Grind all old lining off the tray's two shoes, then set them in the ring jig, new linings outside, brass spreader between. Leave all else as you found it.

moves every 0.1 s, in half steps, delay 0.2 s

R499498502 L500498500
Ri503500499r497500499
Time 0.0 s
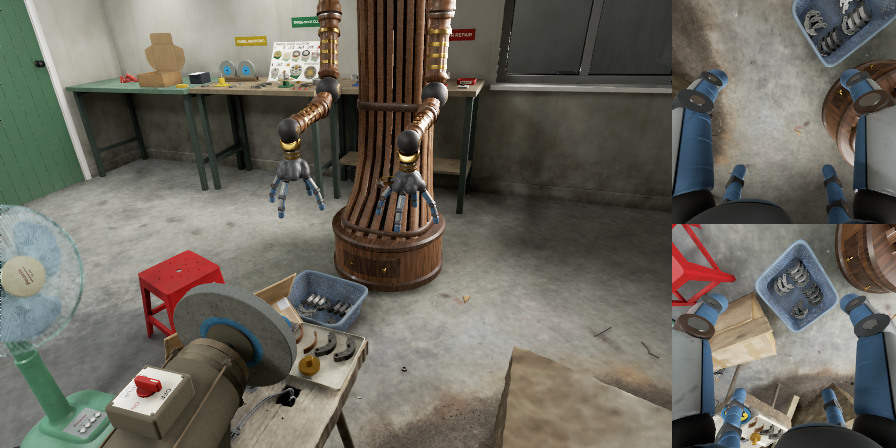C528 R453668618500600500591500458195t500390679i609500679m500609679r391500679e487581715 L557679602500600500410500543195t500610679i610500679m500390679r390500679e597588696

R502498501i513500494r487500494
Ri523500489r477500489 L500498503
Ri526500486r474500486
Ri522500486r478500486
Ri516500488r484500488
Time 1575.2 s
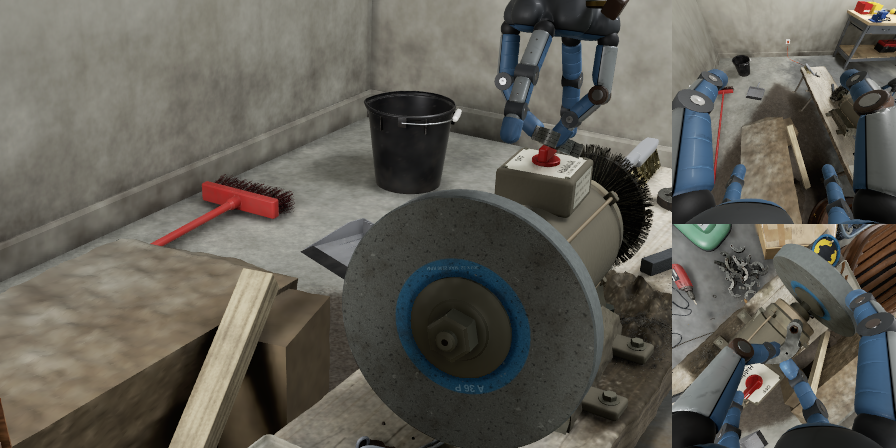C524 R559590529487597478413500548006t500482679i616500677m497508674r385500677e553503445 L369503582564550559572434478195t500610679i610500679m500390679r390500679e287536471

R498534504
R494532508
R491518516
R487508520
R481502522
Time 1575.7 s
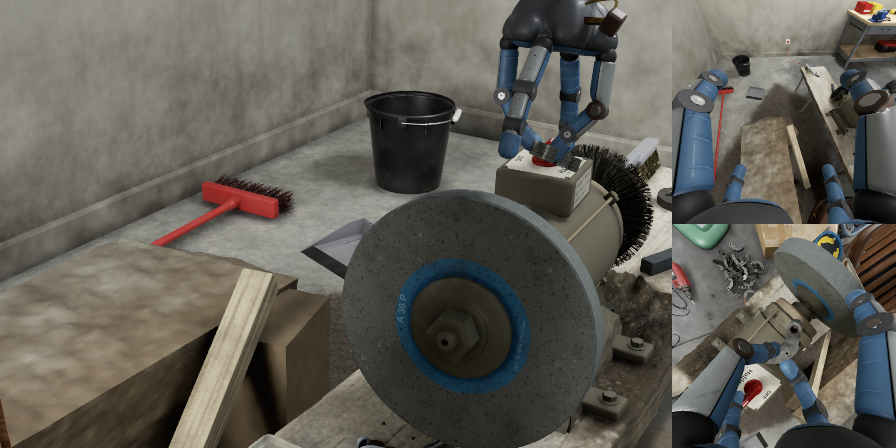C524 R559595530487597478413500549006t500482679i616500677m497508674r385500677e552505447 L369503582564550559572434478195t500610679i610500679m500390679r390500679e287536471

R476500520
R470500517
R466500513
R464500508
R465498504
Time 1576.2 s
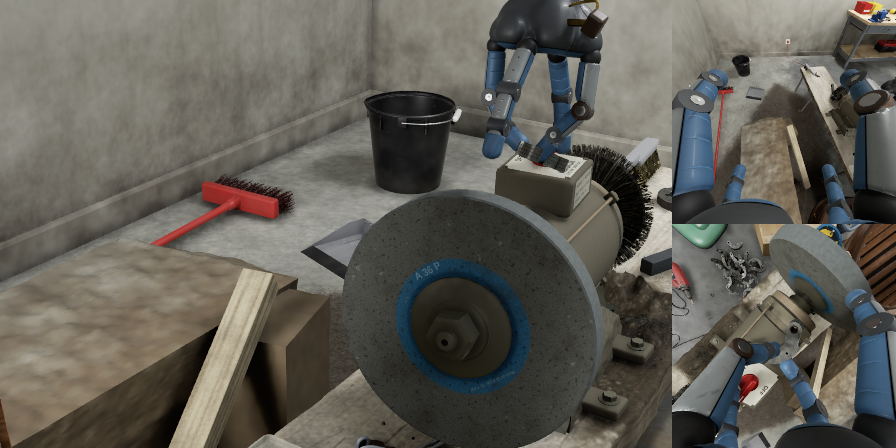C524 R555596534488597478414501551006t500482679i616500677m497508674r386488677e551506450 L370503582564550559572434478195t500610679i610500679m500390679r390500679e287536471

R476490500
R489470500
R501454503
R505466504
hold
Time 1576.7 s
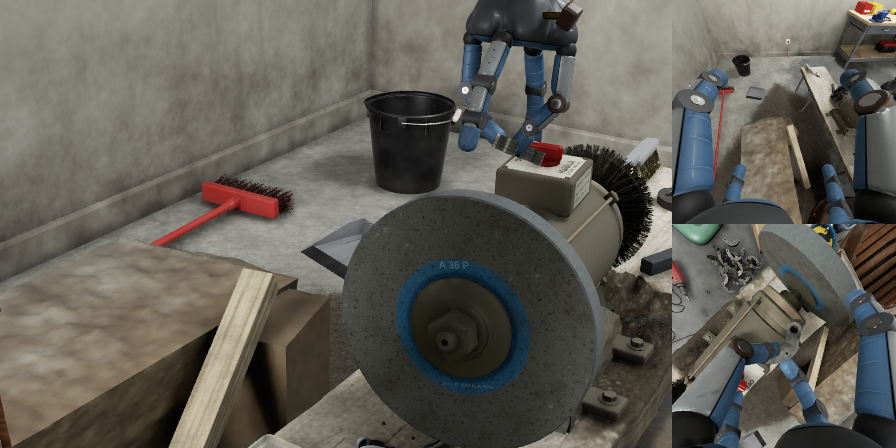C524 R549590534488597478413500549006t500482679i616500677m497508674r384500677e551505449 L369503582564550559572434478195t500610679i610500679m500390679r390500679e287536471

hold
hold
hold
R497500501
R484500493t501520488m501481487
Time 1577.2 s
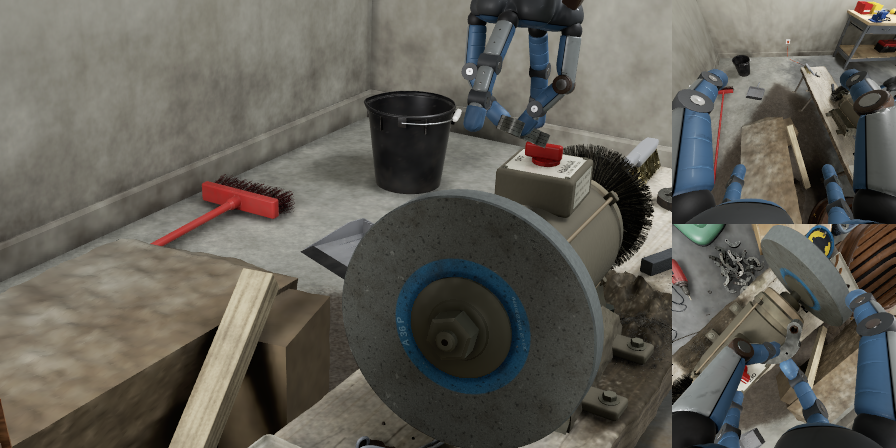C524 R550588534487597478413500548006t500482679i616500677m497508674r384500677e552504449 L369503582564550559572434478195t500610679i610500679m500390679r390500679e287536471

R438498466503500497500e489530447
R396496443506500496500
R379494431506500496500
R379494431506500496500
R379496433506500496500
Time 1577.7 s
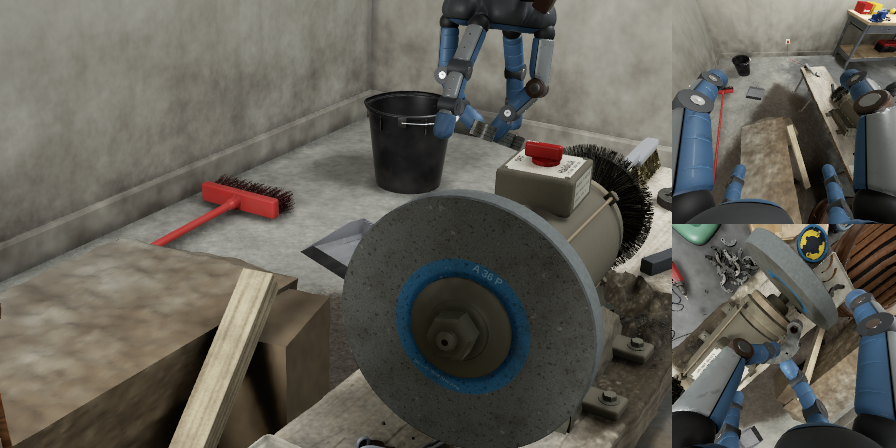C524 R535587526490598481413500549006t500482679i616500677m497508674r384500677e548512435 L370503582564550559572434478195t500610679i610500679m500390679r390500679e287536471

R382502437504502495500
R385518444503508488500
R392542457503516479500
R408572475502526470500
R433590488502532466500
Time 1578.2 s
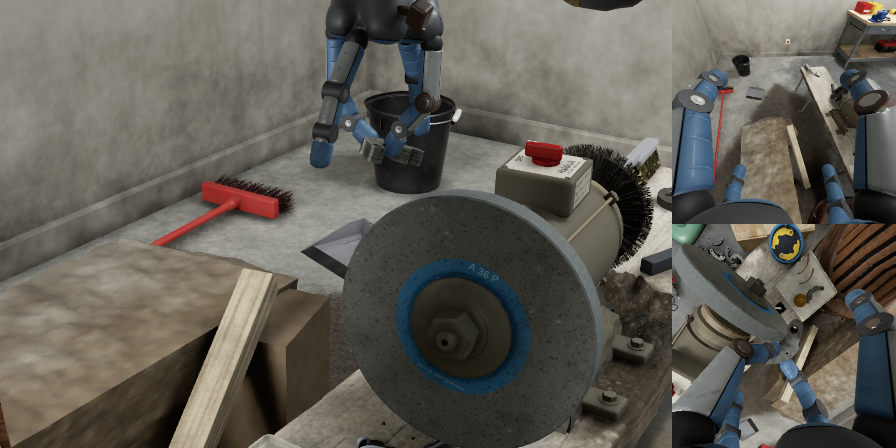C524 R504589509498599488415505552006t500482679i616500677m497508674r384500677e538522421 L369503582564550559572434478195t500610679i610500679m500390679r390500679e287536471

R462592492503528469500
R492580492504520476500
R524560491503510488500
R543542491e520482474
R543530493e526478476
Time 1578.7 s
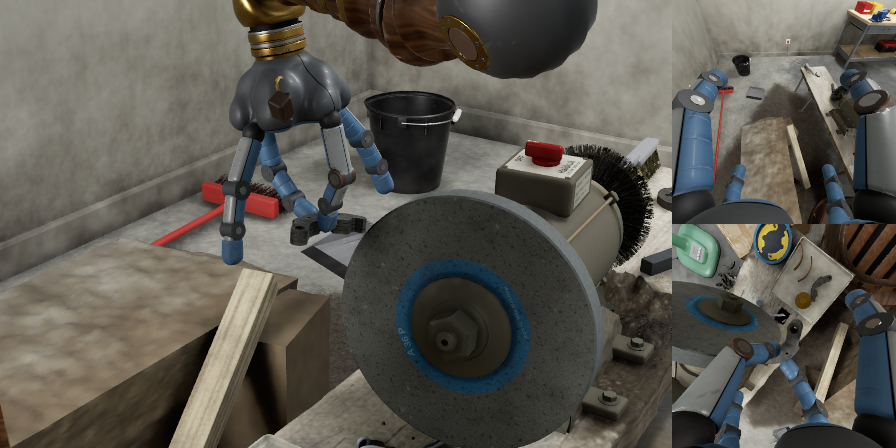C524 R494611505522597489433523571006t500482679i616500677m497508674r384500677e527532423 L369503582564550559572434478195t500610679i610500679m500390679r390500679e287536471

R526520496
R512508499
hold
hold
hold
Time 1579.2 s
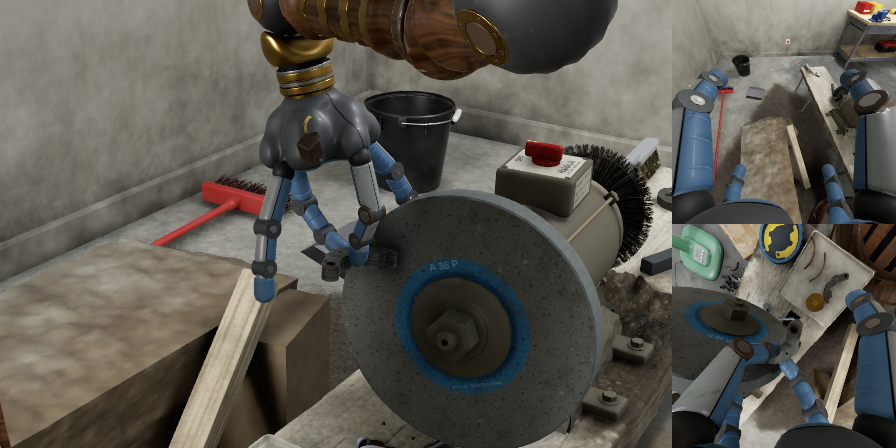C524 R502617503522597490434522571006t500482679i616500677m497508674r384500677e530529420 L369503582564550559572434478195t500610679i610500679m500390679r390500679e287536471

hold
hold
hold
hold
hold
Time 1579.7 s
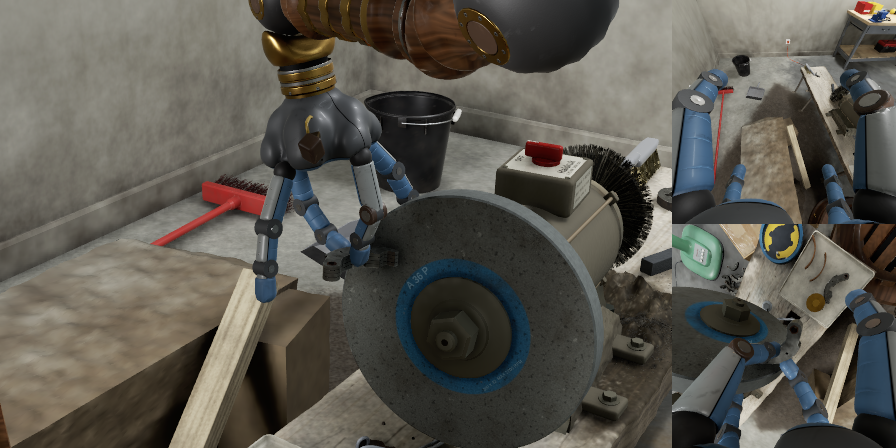C524 R502616503522597490433522571006t500482679i616500677m497508674r384500677e530529420 L369503582564550559572434478195t500610679i610500679m500390679r390500679e287536471

hold
hold
hold
hold
hold
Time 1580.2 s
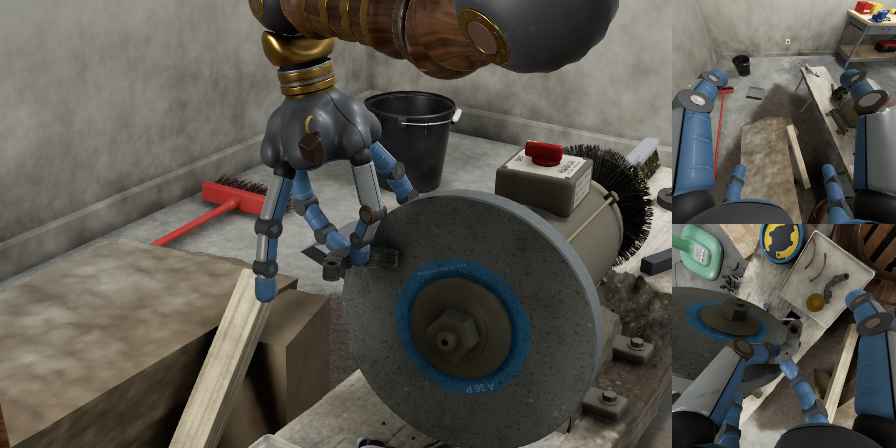C524 R502616503522597490433522571006t500482679i616500677m497508674r384500677e530529420 L369503582564550559572434478195t500610679i610500679m500390679r390500679e287536471

hold
hold
hold
hold
hold
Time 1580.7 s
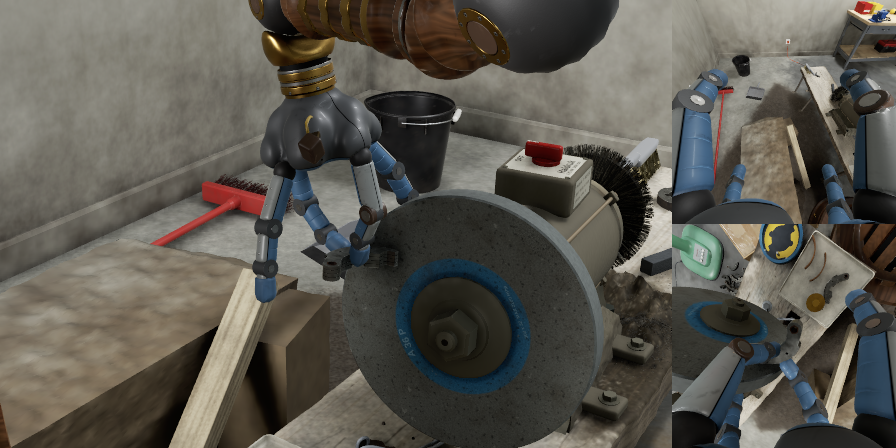C524 R502616503522597490433522571006t500482679i616500677m497508674r384500677e530529420 L369503582564550559572434478195t500610679i610500679m500390679r390500679e287536471

Rt501520488m500481487
hold
hold
hold
hold
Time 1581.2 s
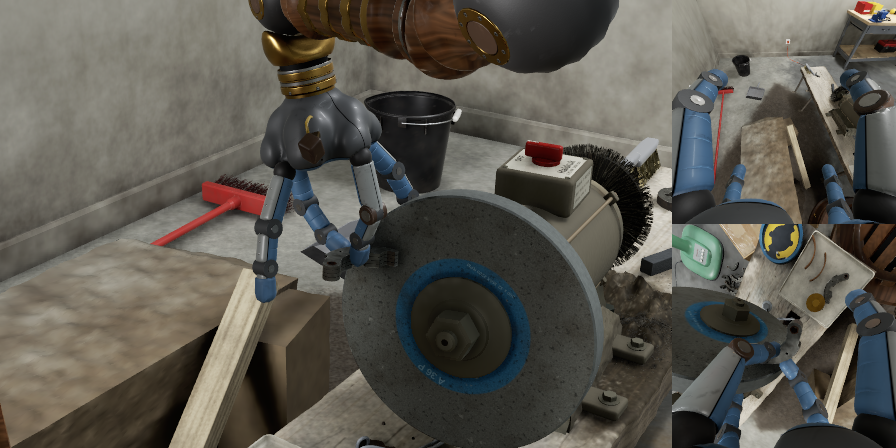C524 R502616503522597490433522571006t500482679i616500677m497508674r384500677e530529420 L369503582564550559572434478195t500610679i610500679m500390679r390500679e287536471

hold
hold
hold
hold
hold
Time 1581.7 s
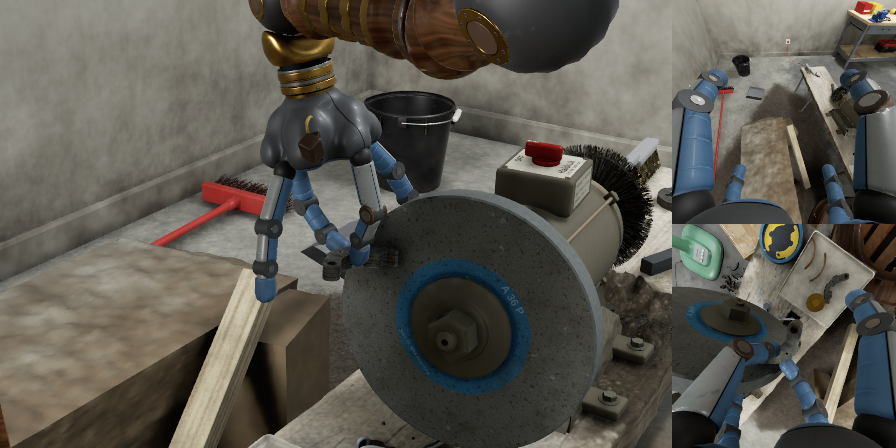C524 R502616503522597490433522571006t500482679i616500677m497508674r384500677e530529420 L369503582564550559572434478195t500610679i610500679m500390679r390500679e287536471

hold
hold
hold
hold
hold
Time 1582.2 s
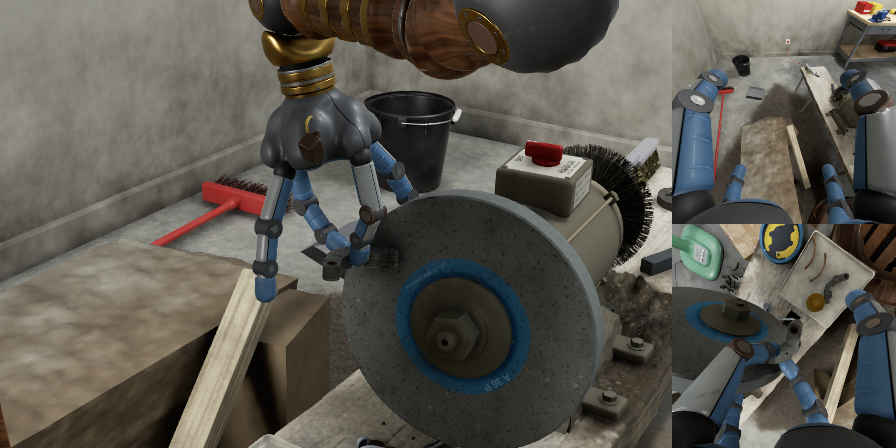C524 R502616503522597490433522571006t500482679i616500677m497508674r384500677e530529420 L369503582564550559572434478195t500610679i610500679m500390679r390500679e287536471

hold
hold
hold
hold
hold
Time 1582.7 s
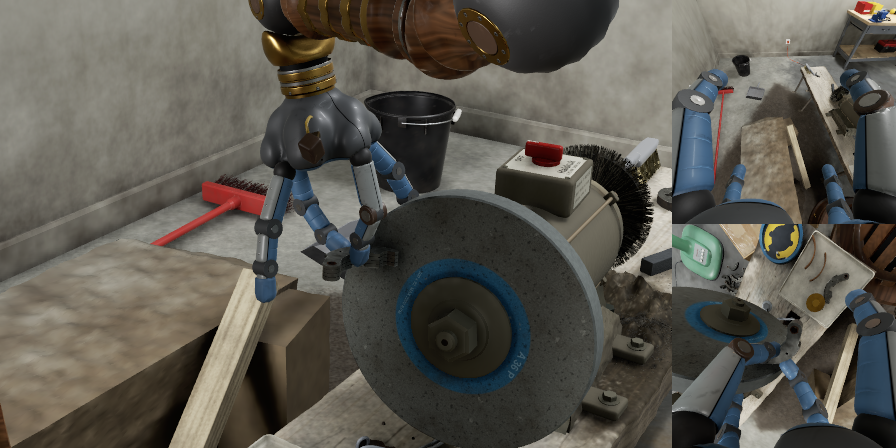C524 R502616503522597490433522571006t500482679i616500677m497508674r384500677e530529420 L369503582564550559572434478195t500610679i610500679m500390679r390500679e287536471

hold
hold
hold
hold
hold
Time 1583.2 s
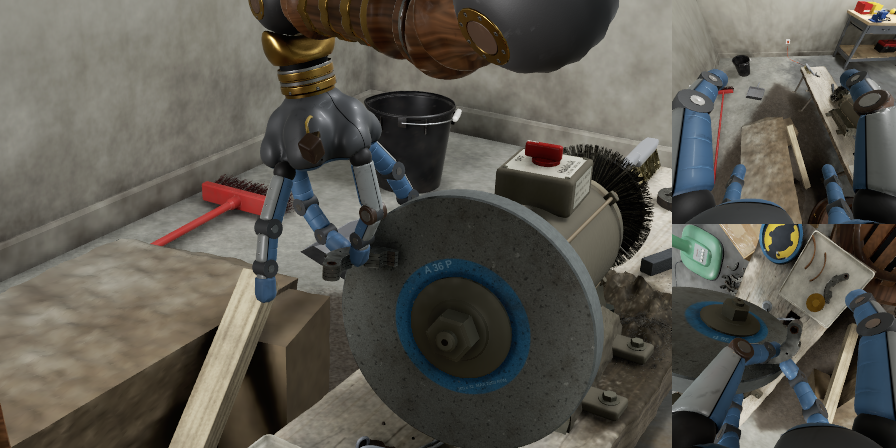C524 R502616503522597490433522571006t500482679i616500677m497508674r384500677e530529420 L369503582564550559572434478195t500610679i610500679m500390679r390500679e287536471

hold
hold
hold
hold
hold
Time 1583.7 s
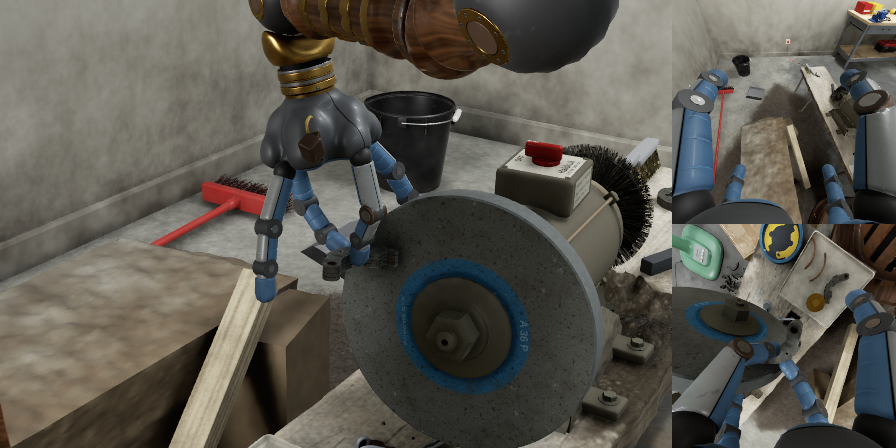C524 R502616503522597490433522571006t500482679i616500677m497508674r384500677e530529420 L369503582564550559572434478195t500610679i610500679m500390679r390500679e287536471

hold
hold
hold
hold
hold
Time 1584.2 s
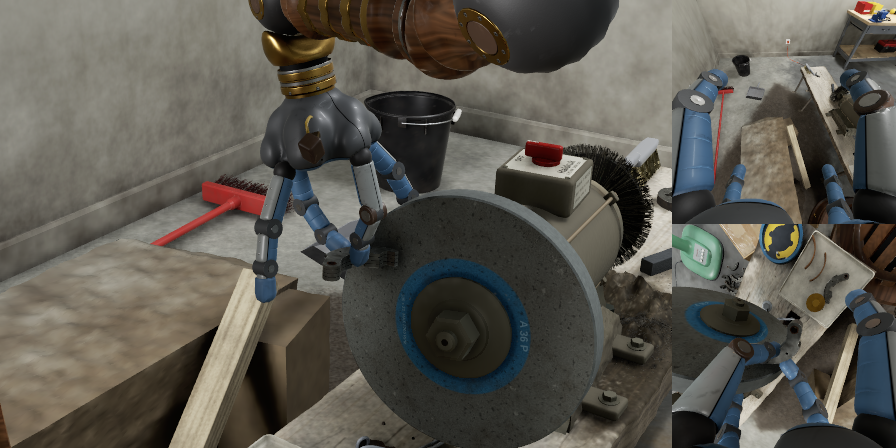C524 R502616503522597490433522571006t500482679i616500677m497508674r384500677e530529420 L369503582564550559572434478195t500610679i610500679m500390679r390500679e287536471

hold
hold
hold
hold
hold
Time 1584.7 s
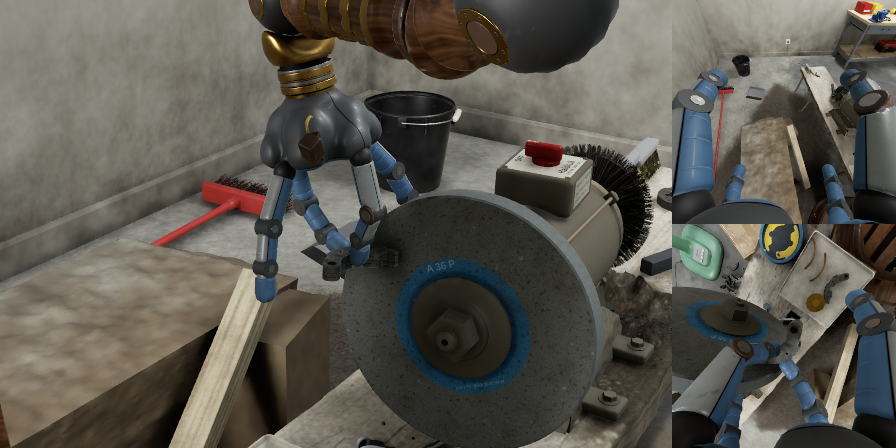C524 R502616503522597490433522571006t500482679i616500677m497508674r384500677e530529420 L369503582564550559572434478195t500610679i610500679m500390679r390500679e287536471

hold
hold
hold
hold
hold
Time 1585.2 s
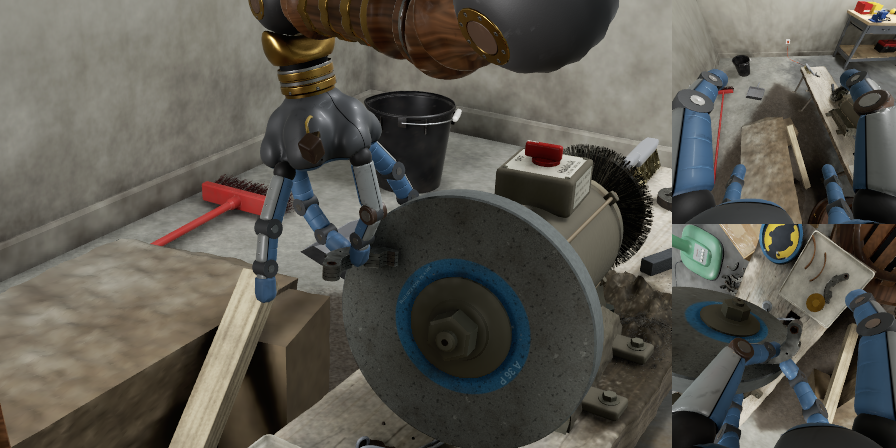C524 R502616503522597490433522571006t500482679i616500677m497508674r384500677e530529420 L369503582564550559572434478195t500610679i610500679m500390679r390500679e287536471

hold
hold
hold
hold
R499502506503506497500
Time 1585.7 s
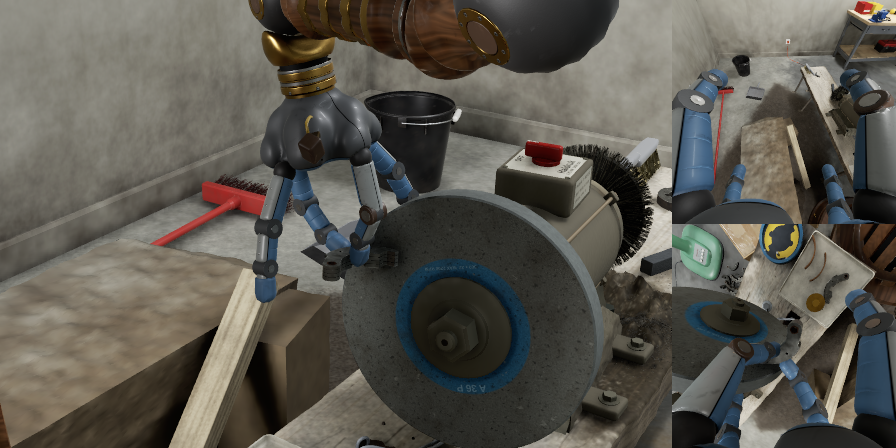C524 R502616503522597490433522571006t500482679i616500677m497508674r384500677e530529420 L369503582564550559572434478195t500610679i610500679m500390679r390500679e287536471

R501504512508510497500
R503504512
R505502509
R503502508
hold
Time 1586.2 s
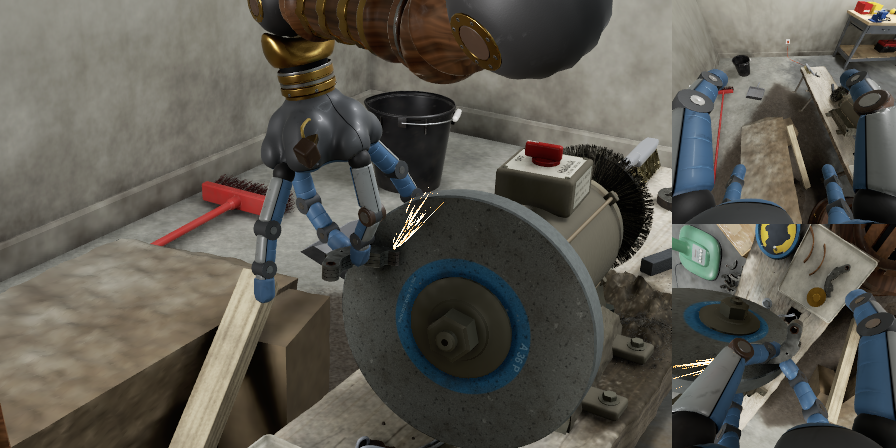C524 R502617505522597492437521575007t500482679i616500677m496508674r384500677e529530420 L369503582564550559572434478195t500610679i610500679m500390679r390500679e287536471

hold
hold
hold
hold
hold
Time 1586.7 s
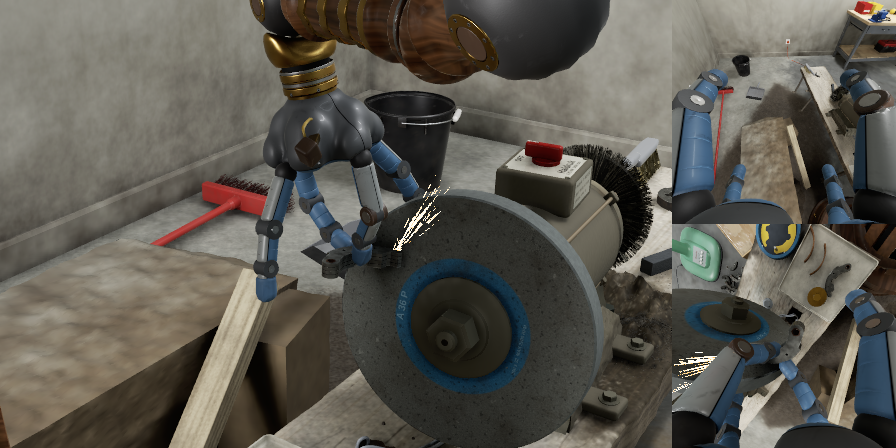C524 R503617505522597492438521575007t500482679i616500677m495508674r384500677e529530420 L369503582564550559572434478195t500610679i610500679m500390679r390500679e287536471

hold
hold
Rt501520488m503480487
hold
hold
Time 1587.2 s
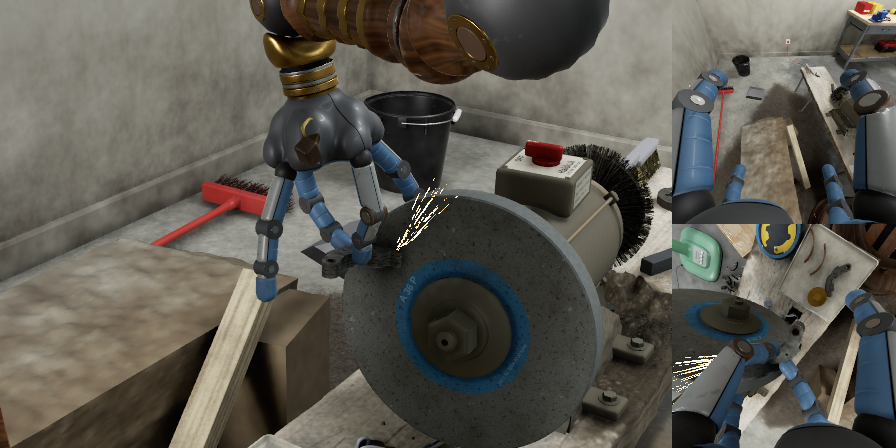C524 R503617505522597492438521575007t500482679i616500677m495508674r384500677e529530420 L369503582564550559572434478195t500610679i610500679m500390679r390500679e287536471

R500502504503498499500
hold
hold
hold
hold
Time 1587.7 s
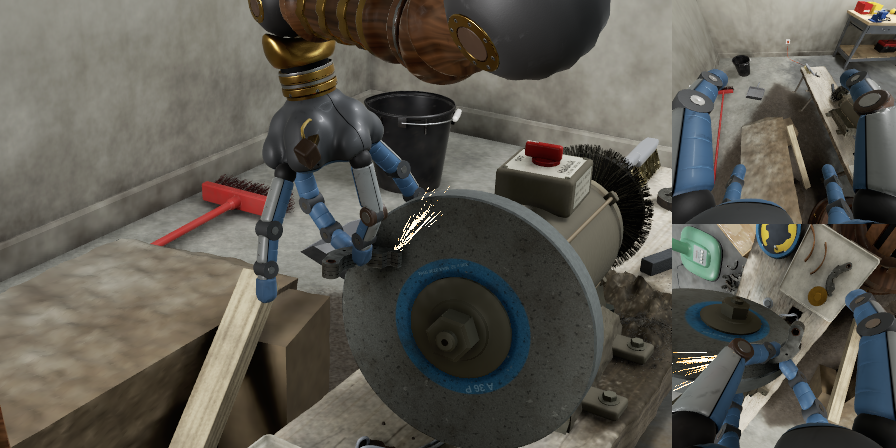C524 R503617505523597492438521575007t500482679i616500677m495508674r384500677e529530420 L369503582564550559572434478195t500610679i610500679m500390679r390500679e287536471

hold
hold
Rm504480486
hold
hold
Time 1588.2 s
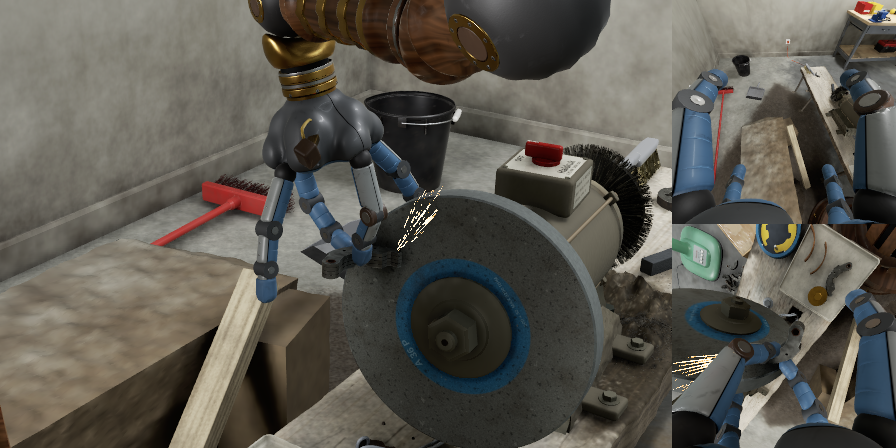C524 R503617505523597492438521575007t500482679i616500677m495508674r384500677e529530419 L369503582564550559572434478195t500610679i610500679m500390679r390500679e287536471

R499502506
R499500506497498501500
hold
R499502506499498502500
hold
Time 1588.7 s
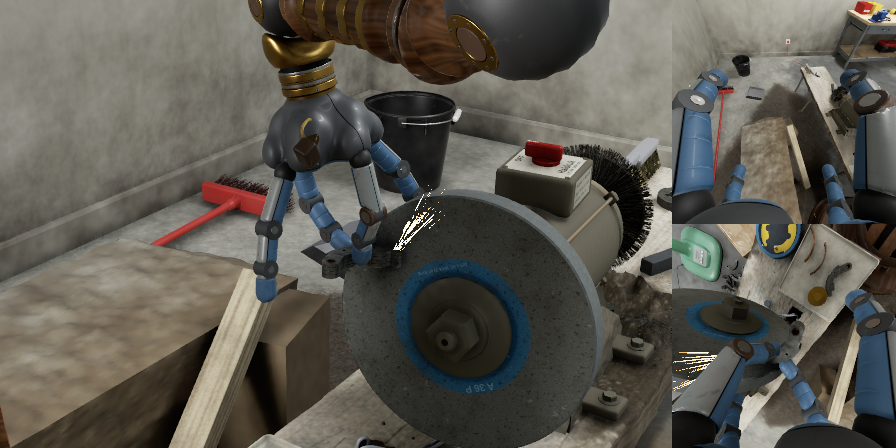C524 R503617505523597491438521575007t500482679i616500677m496508674r384500677e529530420 L369503582564550559572434478195t500610679i610500679m500390679r390500679e287536471

hold
hold
hold
hold
hold
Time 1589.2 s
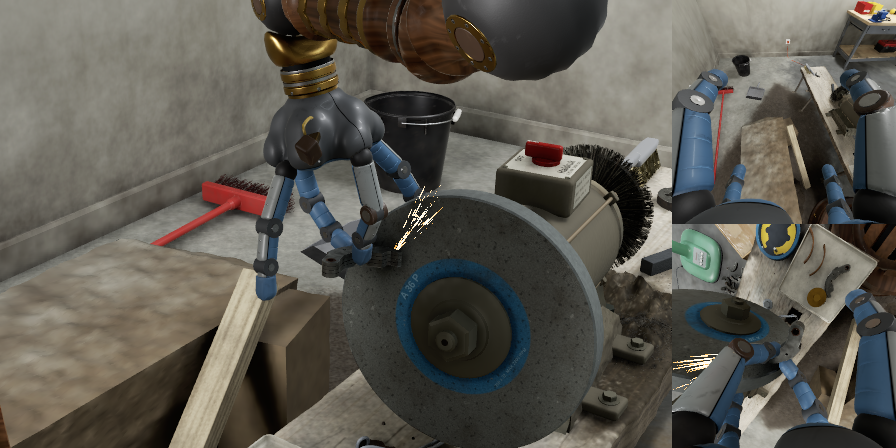C524 R503617505522597491438521575007t500482679i616500677m496508674r384500677e529530420 L369503582564550559572434478195t500610679i610500679m500390679r390500679e287536471

hold
hold
Rm504480485
hold
hold
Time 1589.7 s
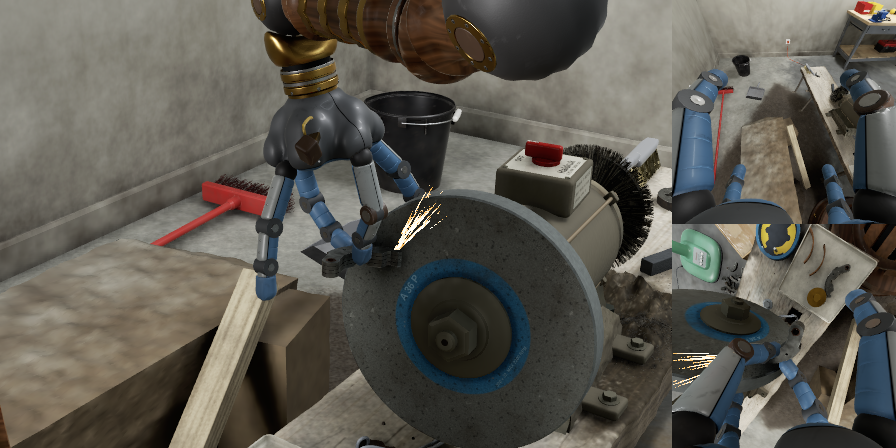C524 R503617505522597491438521575007t500482679i616500677m496508674r384500677e529530420 L369503582564550559572434478195t500610679i610500679m500390679r390500679e287536471

R499502506499498502500
hold
hold
hold
hold
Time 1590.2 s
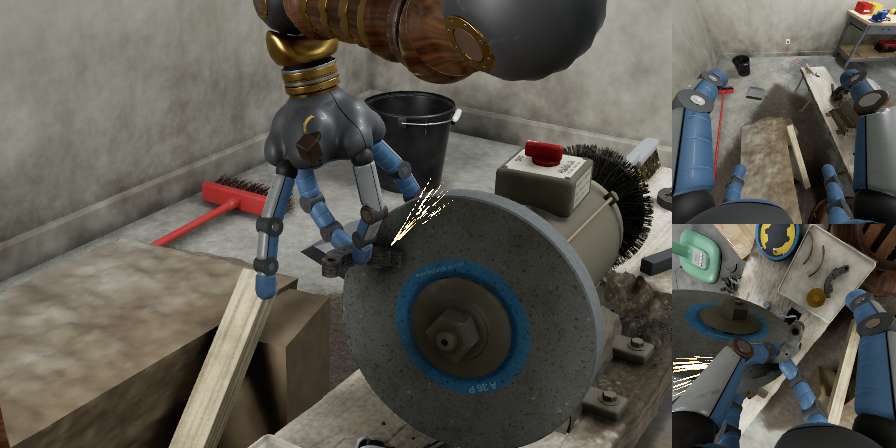C524 R503617505521597490438521575006t500482679i616500677m496508674r384500677e529530420 L369503582564550559572434478195t500610679i610500679m500390679r390500679e287536471

hold
Rt500520488m505480485
hold
hold
hold
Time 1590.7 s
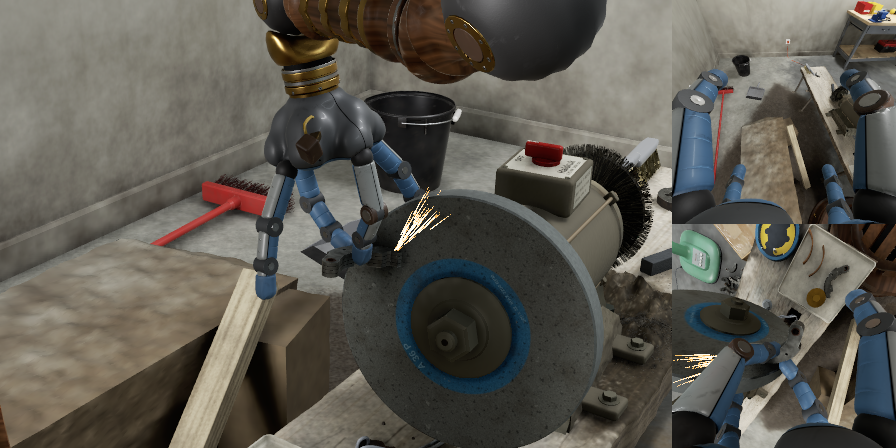C524 R503617505521597490438521575006t500482679i616500677m496508674r384500677e529530420 L369503582564550559572434478195t500610679i610500679m500390679r390500679e287536471

R500502504503498499500
R498502504503498497500
hold
hold
hold
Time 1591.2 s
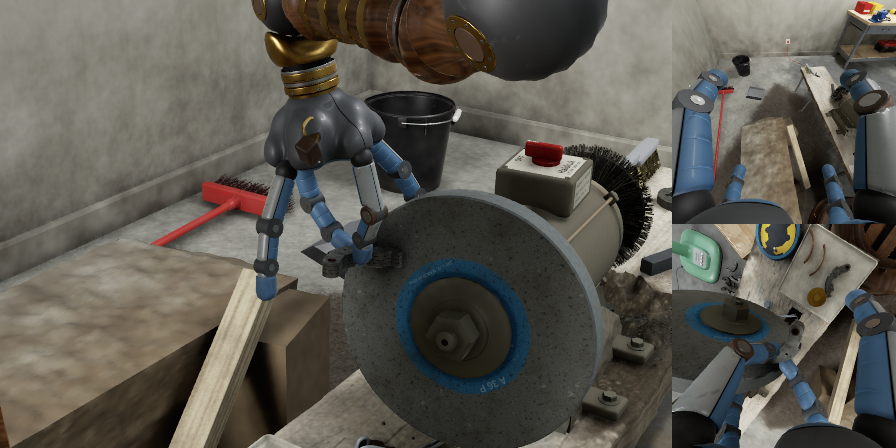C524 R503617505523597491438521576006t500482679i616500677m496508674r384500677e529530420 L369503582564550559572434478195t500610679i610500679m500390679r390500679e287536471

hold
hold
hold
hold
hold
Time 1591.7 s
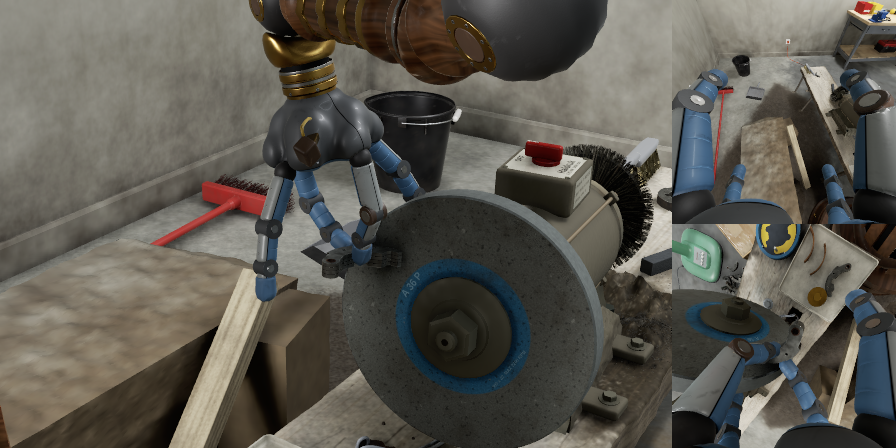C524 R503617505523597491438521576006t500482679i616500677m496508674r384500677e529530420 L369503582564550559572434478195t500610679i610500679m500390679r390500679e287536471

hold
R499502506502498501500
R499502506503498499500m506480485
hold
hold
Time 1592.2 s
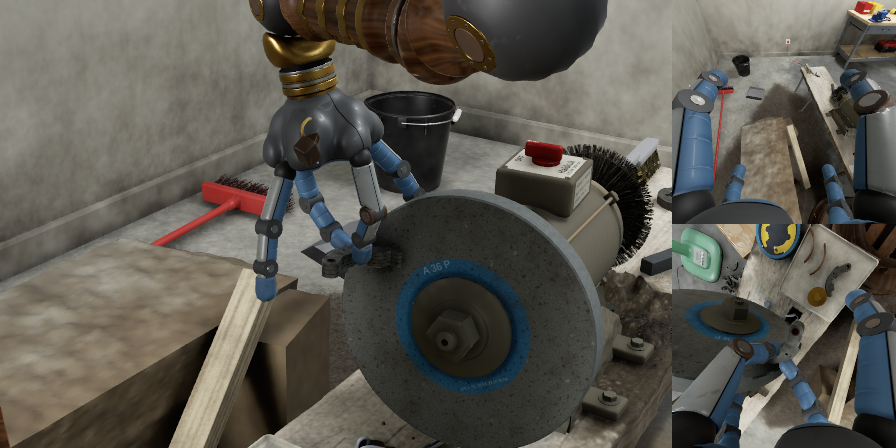C524 R503617505523597492438521576006t500482679i616500677m496508674r384500677e529530420 L369503582564550559572434478195t500610679i610500679m500390679r390500679e287536471

hold
hold
hold
hold
hold
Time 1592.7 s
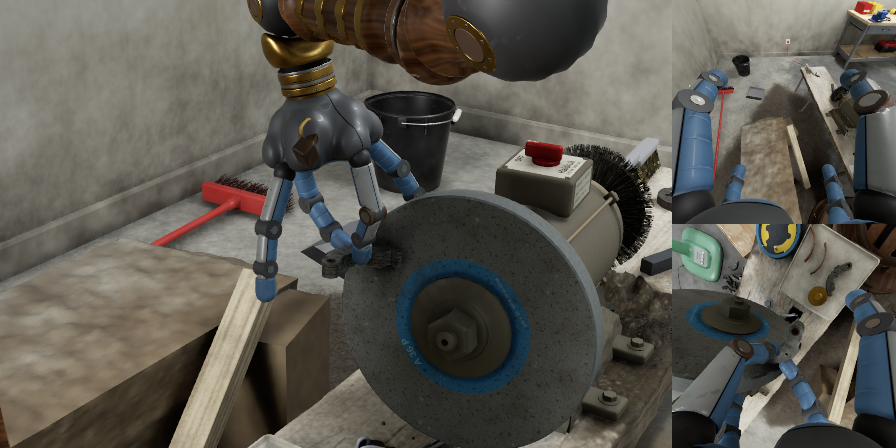C524 R503617505523597492438521576006t500482679i616500677m496508674r384500677e529530420 L369503582564550559572434478195t500610679i610500679m500390679r390500679e287536471

hold
hold
R496500498497496503500
R492498494493496506500
R482492496493498506500
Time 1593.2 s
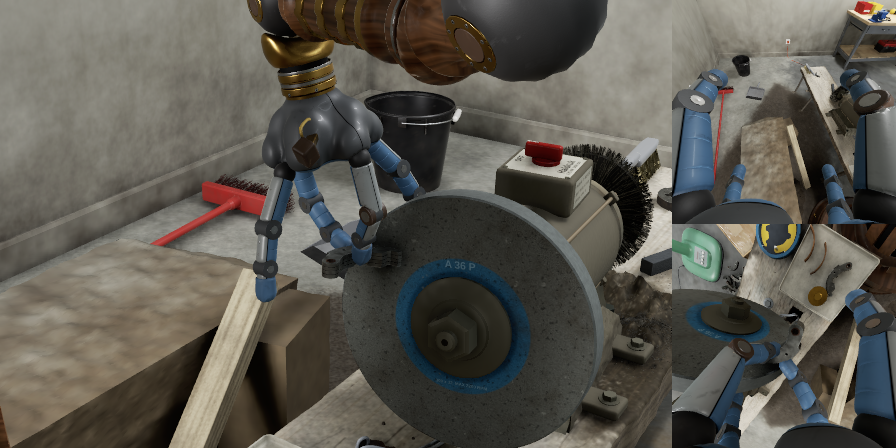C524 R503617505523597492438521576006t500482679i616500677m496508674r384500677e529530420 L369503582564550559572434478195t500610679i610500679m500390679r390500679e287536471

R478486501
R483490503
R492496503
hold
hold
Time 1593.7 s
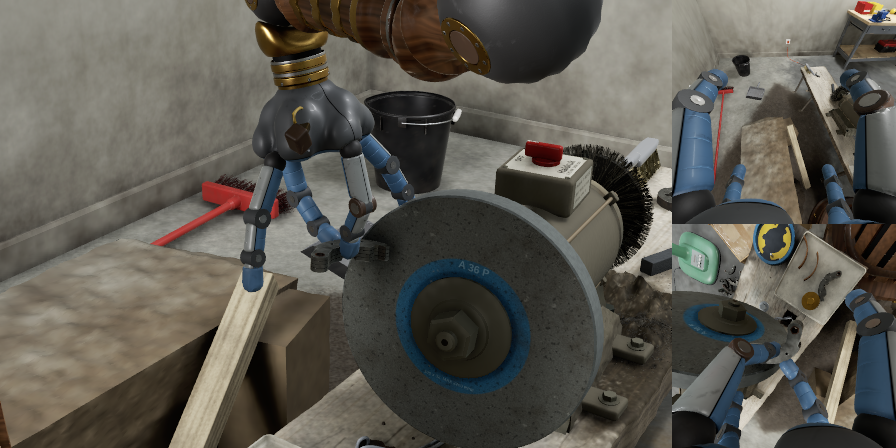C524 R499614504520597489437522574006t500482679i616500677m497508674r384500677e528531421 L369503582564550559572434478195t500610679i610500679m500390679r390500679e287536471

R483468499e511490494
R470434493500496500500
R470428480501474507500
R475438467502450514500
R483448460504436515500e581418455
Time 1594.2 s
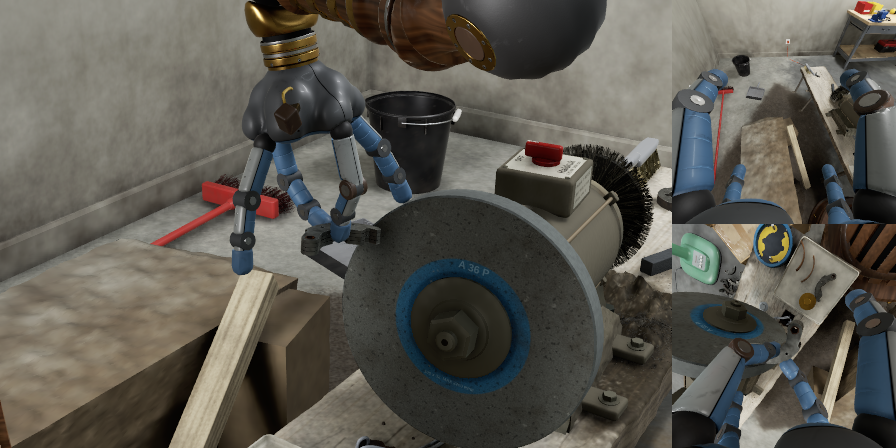C524 R495605503520598490434521572006t500482679i616500677m497508674r384500677e531528420 L369503582564550559572434478195t500610679i610500679m500390679r390500679e287536471

R486456459506428516500e580408448
R487460459509426515500e546430415
R487462461510432513500e507458390
R491476476508458508500e493478418
Re497488462
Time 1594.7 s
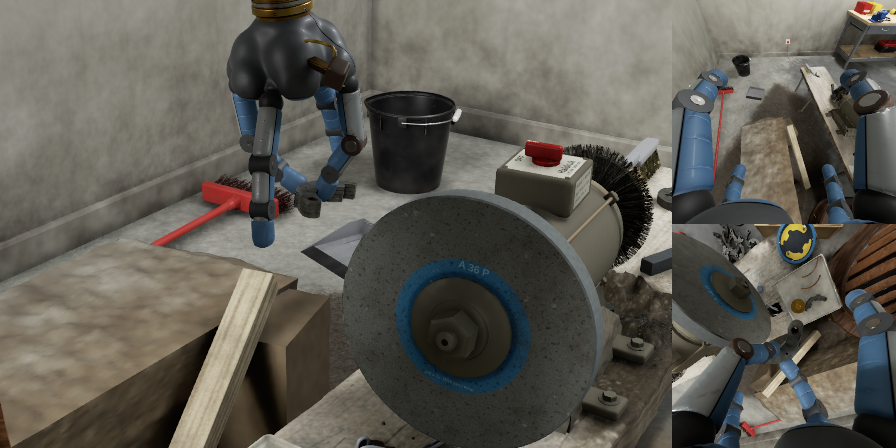C524 R490591491507600507401506513006t500482679i616500677m497508674r384500677e544512404 L370503582564550559572434478195t500610679i610500679m500390679r390500679e287536471

hold
R498502504498500499500
hold
R503500508497504501500
R529494539488528508500
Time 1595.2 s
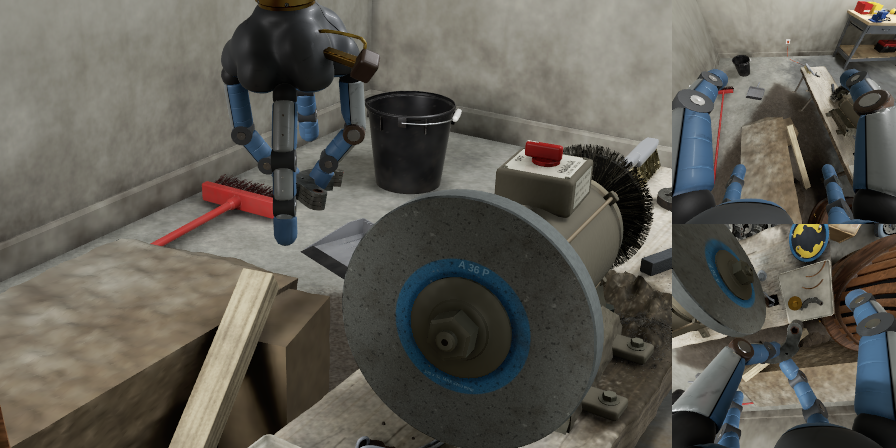C524 R489590490505599509400504507006t500482679i616500677m497508674r384500677e543512401 L369503582564550559572434478195t500610679i610500679m500390679r390500679e287536471

R555486573476550514500
R574484590472556514500
R584488587473550512500e492526582
R591496571480530506500e535476570
R598502556488512503500e551452549
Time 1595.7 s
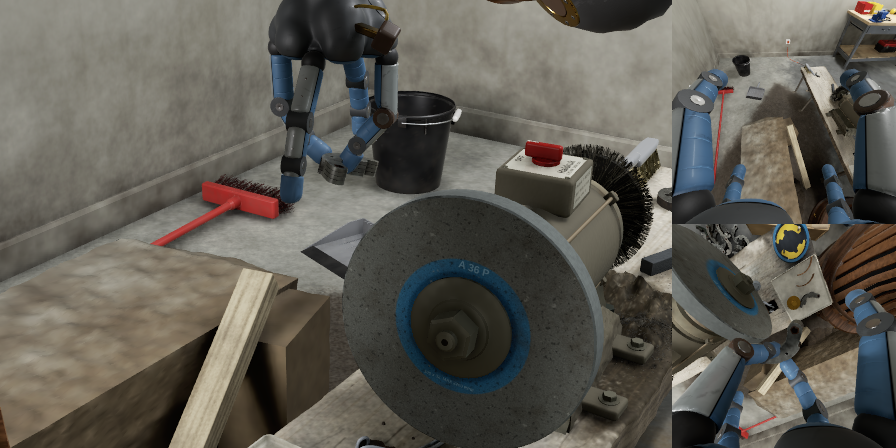C524 R502587504495600492408499540006t500482679i616500677m497508674r384500677e538522417 L369503582564550559572434478195t500610679i610500679m500390679r390500679e287536471

R602506547493504501500e541458536
R602510545495500502500
R602510545495500502500e517480536
R601510545495500502500e512484538
R581518538496500500500
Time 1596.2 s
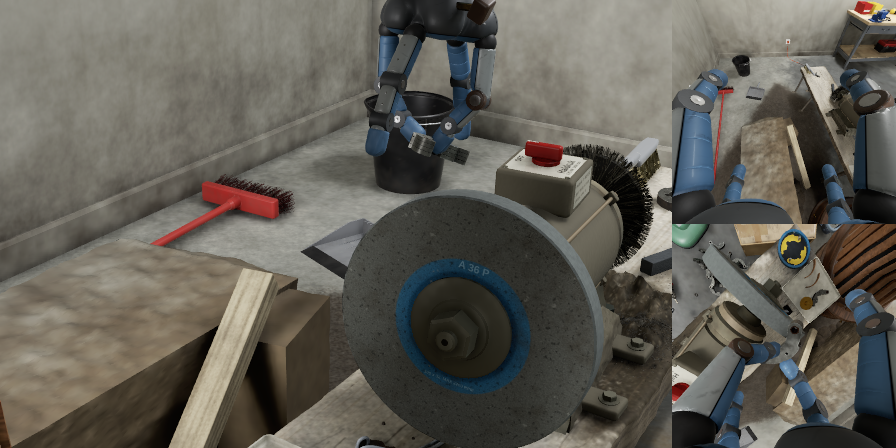C524 R532588519488597480413500549006t500482679i616500677m497508674r384500677e548512432 L369503582564550559572434478195t500610679i610500679m500390679r390500679e287536471

R561528529496500498500
R532532516
R509532510
R498522519
R499508528
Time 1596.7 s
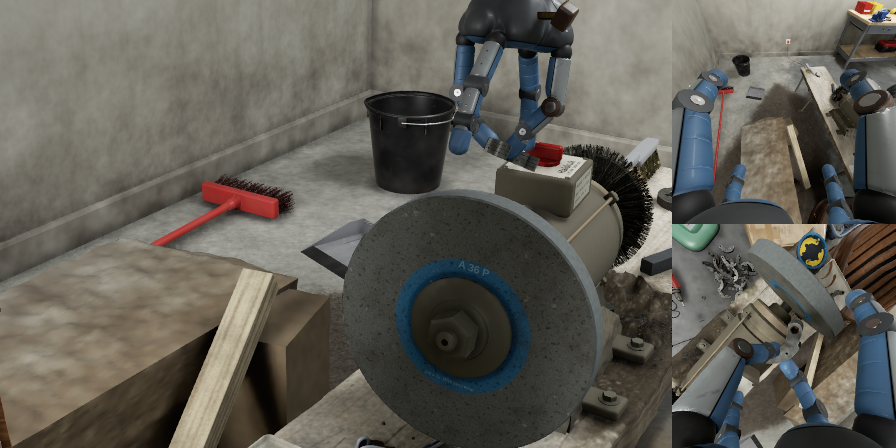C524 R546594526487596477413500549006t500482679i616500677m497508674r384500677e549510441 L369503582564550559572434478195t500610679i610500679m500390679r390500679e287536471

R504502530
R510502531
R518502528
R524502524
R523498517
